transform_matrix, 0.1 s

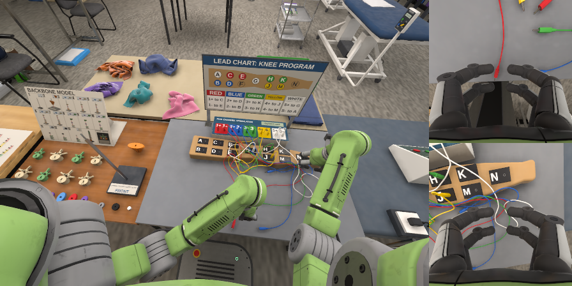R 487 -354 899, 26 -6 -97, -18 -98 1, 20, tips 19 -17 131, 18 18 131, -18 18 131, -18 -18 130. L 275 -62 834, 0 -1 -100, -5 -100 1, 20, tips 18 18 131, 18 -18 130, -18 -18 131, -18 17 131. Base. Camera 100 18 1543, 57 6 -82, 11 -99 1
right matrix: 0.950 -0.180 0.256 0.487 -0.172 -0.984 -0.056 -0.354 0.262 0.009 -0.965 0.899; gripper: 0.020; thumb: 0.019 -0.017 0.131; index: 0.018 0.018 0.131; middle: -0.018 0.018 0.131; ring: -0.018 -0.018 0.130
left matrix: 0.999 -0.054 0.005 0.275 -0.054 -0.999 -0.008 -0.062 0.005 0.007 -1.000 0.834; gripper: 0.020; thumb: 0.018 0.018 0.131; index: 0.018 -0.018 0.130; middle: -0.018 -0.018 0.131; ring: -0.018 0.017 0.131
base: 0.000 0.000 0.000

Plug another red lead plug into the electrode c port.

right matrix: 0.950 -0.181 0.254 0.488 -0.174 -0.983 -0.052 -0.358 0.259 0.005 -0.966 0.897; gripper: 0.019
left matrix: 0.999 -0.054 0.003 0.276 -0.054 -0.999 -0.004 -0.066 0.003 0.003 -1.000 0.833; thumb: 0.018 0.017 0.131; ring: -0.018 0.018 0.131
base: -0.006 0.016 0.000
